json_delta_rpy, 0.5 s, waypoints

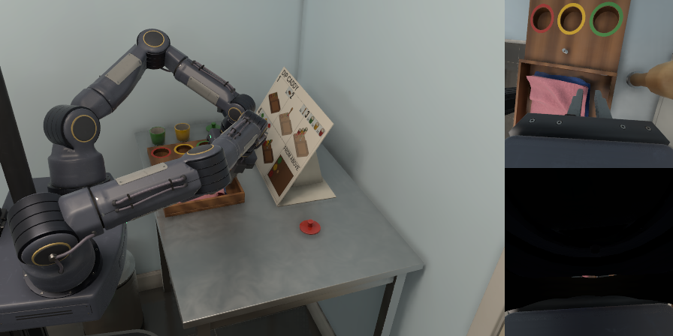R 461 228 61, -31 24 -92, 94 21 -26, 22. L 449 327 63, -30 23 -92, 94 22 -25, 22. Base. Camera 323 -946 900, 15 81 -56, 98 -17 2

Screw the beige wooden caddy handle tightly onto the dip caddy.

{"right": {"position": {"x": -5.5, "y": -22.9, "z": 61.4}, "rotation": {"roll": -5.7, "pitch": -8.0, "yaw": -1.8}}, "left": {"position": {"x": -8.2, "y": 4.1, "z": 61.1}, "rotation": {"roll": -5.2, "pitch": -7.7, "yaw": -0.2}}}
